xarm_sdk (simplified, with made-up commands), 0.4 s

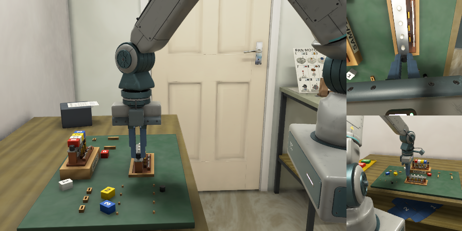R 545 49 72, 0 0 -100, -98 -21 0, 11. Base. Camera 347 778 354, 15 -96 -25, -99 -15 0
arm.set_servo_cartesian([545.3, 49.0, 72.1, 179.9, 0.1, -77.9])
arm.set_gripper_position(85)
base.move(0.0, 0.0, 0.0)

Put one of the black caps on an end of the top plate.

arm.set_servo_cartesian([545.5, 49.0, 69.2, 179.9, 0.1, -78.0])
arm.set_gripper_position(4)
base.move(-0.1, 0.0, 0.0)
